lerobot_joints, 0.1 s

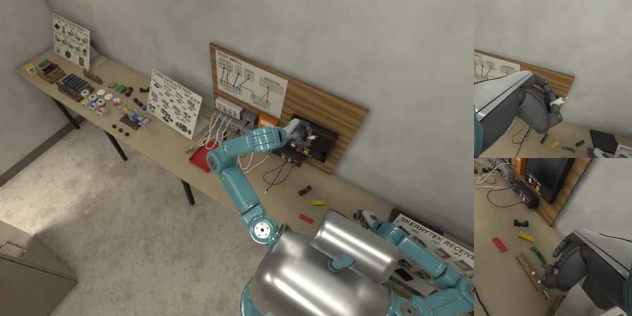R joints 74 46 -82 129 48 -66 67, 399 -73 202, -12 18 -98, 91 41 -4, 11, tips 18 29 106, 18 65 107, 6 44 74. L joints 120 67 -38 117 100 -101 105, 341 255 670, 36 -72 -59, -89 -46 3, 0, tips 17 -35 107, 22 -55 108, 6 -46 63. Torso joints 367. Base. Camera -259 152 1418, 44 30 -84, 57 -82 1
{"right_j1.pos": 73.6, "right_j2.pos": 45.6, "right_j3.pos": -82.5, "right_j4.pos": 129.0, "right_j5.pos": 48.3, "right_j6.pos": -66.2, "right_j7.pos": 66.9, "right_grip.pos": 11, "right_thumb_x.pos": 17.7, "right_thumb_y.pos": 28.6, "right_thumb_z.pos": 106.5, "right_index_x.pos": 17.6, "right_index_y.pos": 65.3, "right_index_z.pos": 107.4, "right_middle_x.pos": 5.7, "right_middle_y.pos": 43.7, "right_middle_z.pos": 73.8, "left_j1.pos": 119.7, "left_j2.pos": 66.6, "left_j3.pos": -38.0, "left_j4.pos": 116.7, "left_j5.pos": 99.9, "left_j6.pos": -101.2, "left_j7.pos": 105.0, "left_grip.pos": 0, "left_thumb_x.pos": 17.4, "left_thumb_y.pos": -35.0, "left_thumb_z.pos": 106.7, "left_index_x.pos": 21.6, "left_index_y.pos": -54.9, "left_index_z.pos": 107.8, "left_middle_x.pos": 6.2, "left_middle_y.pos": -45.6, "left_middle_z.pos": 62.7, "t1.pos": 366.7, "forward.pos": 0.0, "left.pos": 0.0, "turn_left.pos": 0.0}

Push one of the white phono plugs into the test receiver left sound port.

{"right_j1.pos": 73.6, "right_j2.pos": 45.6, "right_j3.pos": -82.5, "right_j4.pos": 129.0, "right_j5.pos": 48.3, "right_j6.pos": -66.2, "right_j7.pos": 66.9, "right_grip.pos": 12, "right_thumb_x.pos": 17.8, "right_thumb_y.pos": 27.9, "right_thumb_z.pos": 106.2, "right_index_x.pos": 17.5, "right_index_y.pos": 65.1, "right_index_z.pos": 107.3, "right_middle_x.pos": 6.1, "right_middle_y.pos": 44.0, "right_middle_z.pos": 73.6, "left_j1.pos": 118.7, "left_j2.pos": 66.8, "left_j3.pos": -38.5, "left_j4.pos": 118.3, "left_j5.pos": 101.2, "left_j6.pos": -101.8, "left_j7.pos": 106.1, "left_grip.pos": 0, "left_thumb_x.pos": 21.1, "left_thumb_y.pos": -44.8, "left_thumb_z.pos": 101.9, "left_index_x.pos": 20.5, "left_index_y.pos": -45.0, "left_index_z.pos": 101.2, "left_middle_x.pos": 6.2, "left_middle_y.pos": -45.6, "left_middle_z.pos": 62.2, "t1.pos": 366.7, "forward.pos": 0.0, "left.pos": 0.2, "turn_left.pos": 0.0}
